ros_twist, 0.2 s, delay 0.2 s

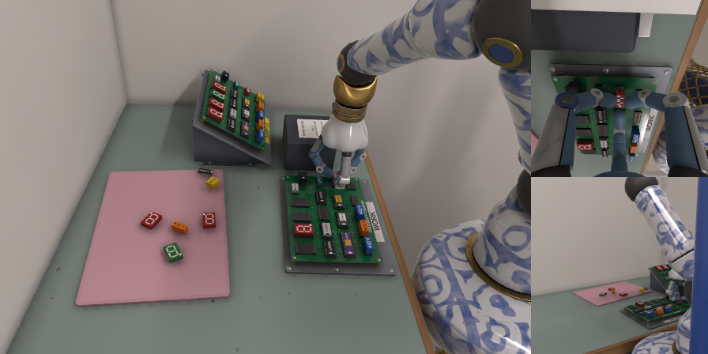R 349 -201 40, 1 2 -100, -88 48 0, 16, tips 0 -13 133, 13 9 131, -16 9 132. Base. Camera 534 484 594, -5 -78 -63, -100 1 6

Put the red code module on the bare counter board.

twist: {linear: {x: 0.000, y: 0.000, z: -0.015}, angular: {x: 0.00, y: 0.00, z: 0.00}}
gripper: {position: 0.001}
thumb: {thumb_x: 0.000, thumb_y: 0.000, thumb_z: 0.000}
index: {index_x: 0.000, index_y: 0.000, index_z: 0.000}
middle: {middle_x: 0.000, middle_y: 0.000, middle_z: 0.000}
cmd_vel: {linear: {x: 0.000, y: 0.000}, angular: {z: 0.00}}
